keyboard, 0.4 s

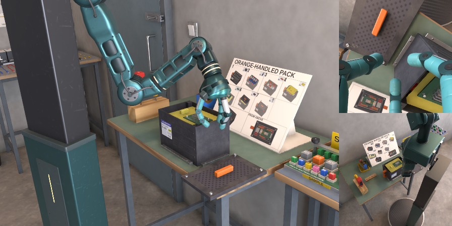R 122 457 1111, 0 100 1, -53 -1 85, 41, tips 0 -29 153, 25 14 152, -25 15 152. Base. Camera 630, -2 35 94, 100 7 0

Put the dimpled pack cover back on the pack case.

> d14 f34 s35 e16
